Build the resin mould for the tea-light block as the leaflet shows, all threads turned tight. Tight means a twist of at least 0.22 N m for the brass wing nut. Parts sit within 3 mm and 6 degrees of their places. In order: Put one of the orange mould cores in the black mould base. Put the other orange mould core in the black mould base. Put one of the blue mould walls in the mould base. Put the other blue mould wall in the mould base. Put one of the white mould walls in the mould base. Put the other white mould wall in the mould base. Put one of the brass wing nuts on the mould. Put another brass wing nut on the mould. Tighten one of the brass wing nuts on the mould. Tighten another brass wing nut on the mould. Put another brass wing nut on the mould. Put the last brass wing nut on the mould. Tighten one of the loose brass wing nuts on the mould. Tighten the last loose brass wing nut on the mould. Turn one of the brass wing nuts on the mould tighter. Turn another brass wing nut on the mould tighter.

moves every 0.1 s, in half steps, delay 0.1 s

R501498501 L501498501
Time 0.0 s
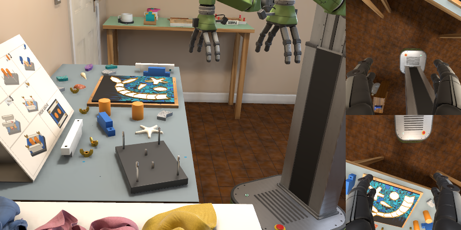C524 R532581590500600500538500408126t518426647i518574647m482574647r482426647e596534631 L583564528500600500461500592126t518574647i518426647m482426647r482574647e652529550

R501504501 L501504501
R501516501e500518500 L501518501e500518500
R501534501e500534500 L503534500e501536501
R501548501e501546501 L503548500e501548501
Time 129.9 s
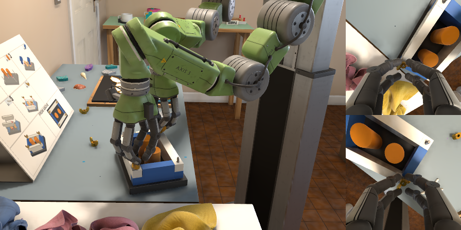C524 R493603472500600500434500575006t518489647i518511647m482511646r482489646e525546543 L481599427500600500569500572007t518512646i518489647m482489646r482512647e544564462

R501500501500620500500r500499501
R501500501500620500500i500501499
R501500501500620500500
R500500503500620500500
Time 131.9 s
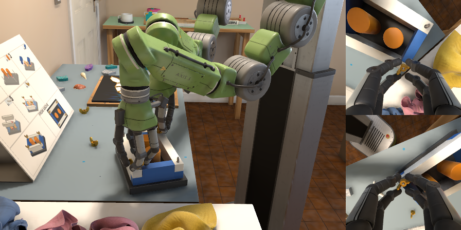C524 R493603472500600500457500410007t518489647i518511646m482511646r482488647e523564539 L481603426500600500559500420007t518511647i518489647m482489647r482512647e545564462

R501498501500568500500 L501498501500570500500
R500498503500536500500i500501501 L501498501500538500500
L500498503
Lt500501500
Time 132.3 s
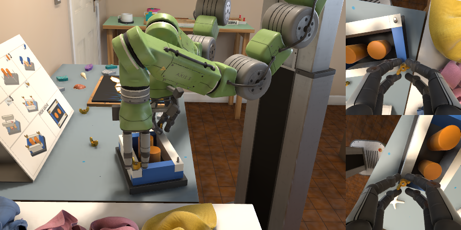C524 R493603472500600500418500443007t518489647i518512647m482511646r482488647e523566539 L481603426500600500511500401006t519511647i518489647m482489647r482512647e545563462

hold
R501498501500498500500t500497500i500504500m500503500r500498500 L501498501500496500500t500503500i500498500m500497500r500502500
R501496501500484500500t500491500i500510500m500509500r500491500 L501494501500484500500t500509500i500492500m500490500r500508500
R500488503500470500500t500490500i500514499m500511500r500487500 L501488501500472500500t500513500i500490500m500486500r500510500
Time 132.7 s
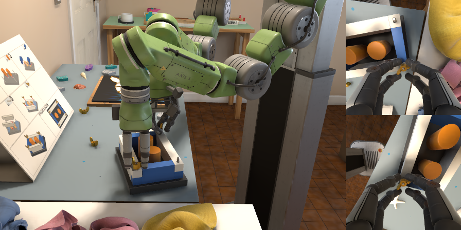C524 R493603472500600500418500443008t518488647i518512647m482511646r482488647e523566539 L481603426500600500511500401008t519512647i518488647m482489647r482512647e545563462

R500470503500474500500r500487500e499470501 L500468503499478501500t500513499m500486499e497498497
R493454510499482501500i500503500r500495500 L495454511499498501500t500504500i500495500m500495500
R467458535500476500500r500501500 L475460543500522500500t500499500m500501500
R438478565500462500500i500498500 L455480576501540499500t500497500
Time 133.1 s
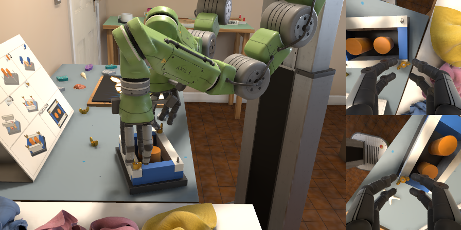C524 R492598472500600500429500430030t518478647i518524646m482522646r482475647e523561539 L480598427499600500523500403031t519526646i518479647m482475646r482521647e544562462

R417496584500450500500 L438498599501552499500t500498500
R408506589500444500500i500499500 L430508605500558500500
R406510590500438500500 L430514607499562501500
R408510589501436501500 L431514606499562501500
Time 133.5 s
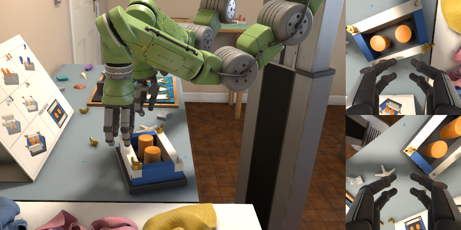C524 R477596487500600499455499411029t518478647i518523646m482522646r482478647e520559547 L469597445501600500489500401029t519522646i518478647m482477646r482522647e537559468

R410510588501434501500 L434514606501562501500
R410510588501434501500 L434516603501560501500
R408512589501434501500 L440522595501552501500
R408510589500436503500 L449526579500540503500
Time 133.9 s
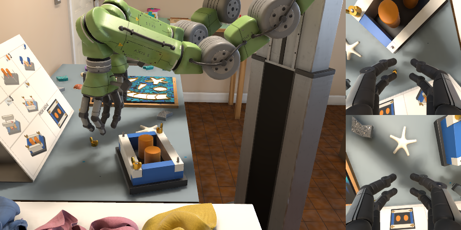C524 R457598506501600499500499400028t518478647i518522647m482522646r482478647e515557553 L454600466501600500448500415029t519522646i518478647m482478646r482522647e528554477

R410512588500438503500 L467526552500526503500
R411512587500440503500 L485522527
R419516578503448503500 L497514509501504501500
R432520565503460503500 L501506501
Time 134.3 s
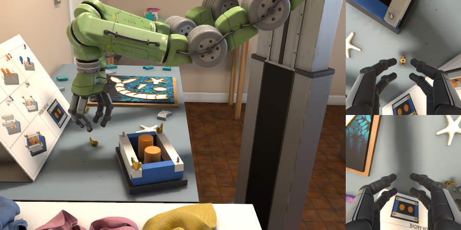C524 R438601524501600499543498410028t518478647i518522647m482522646r482478647e507554557 L446606478501600499431500427029t519522646i518478647m482478646r482522647e523549483

R456522543501476501500 L503502497
R478520523500488503500
R493514507 L504500499
R500508500
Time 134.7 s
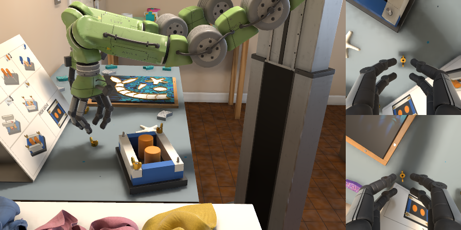C524 R427606535501600499561499420028t518478647i518522647m482522646r482478647e500554559 L446607479501600500431500428029t519522646i518478647m482478646r482522647e523549483

Re499474499 Le501490499
hold
R504498499
R503500500500500500500
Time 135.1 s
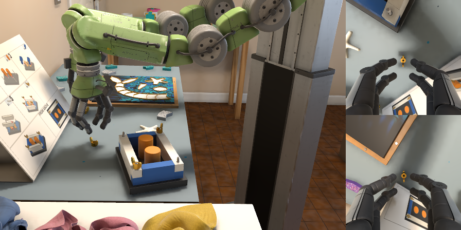C524 R427607535500600500561500421028t518478647i518522647m482522646r482478647e501551559 L446607479500600500431500428029t519522646i518478647m482478646r482522647e523549483

R503500500
hold
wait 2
R504496499
R506496497 L504496499
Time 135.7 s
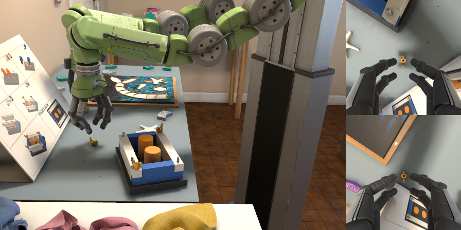C524 R427607535500600500561500421028t518478647i518522647m482522646r482478647e501551559 L446607478500600500431500428029t519522646i518478647m482478646r482522647e523549483

hold
R504498499 L504498499
hold
hold
R503512500t500505500i500495500m500496500r500505500 L503512500t500495500i500505500m500505500r500495500
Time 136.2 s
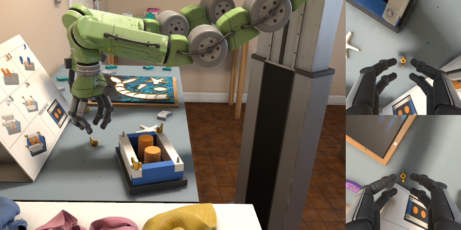C524 R427607535500600500561500421028t518478647i518522647m482522646r482478647e501551559 L446607478500600500431500428029t519522646i518478647m482478646r482522647e523549483

R503526500 L503526500
R503538500t500505500i500495500m500496500r500505500 L504538499t500495500i500505500m500505500r500495500
R501540499t500501500i500499500m500499500r500501500 L504542499t500497499i500505499m500505499r500495499
R503536500t500505499i500493498m500494499r500507498 L504538499t500491497i500513495m500513495r500487495
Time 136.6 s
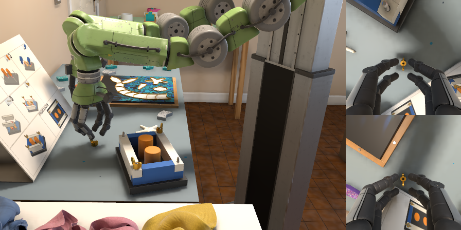C524 R427613535500600500561500421018t518483647i518517647m482519646r482483647e501553559 L446613478501600500431500428018t519517646i518483647m482483646r482517647e523549483

R503526500t500501500i500499500m500499500r500501500 L504528501t500498499i500503499m500502499r500497499
R503514500t500503499i500496499m500497499r500504499 L503514500t500502501i500497501m500497501r500503501
R503504500t500498501i500502501m500500501r500498501 Lm500494503
hold
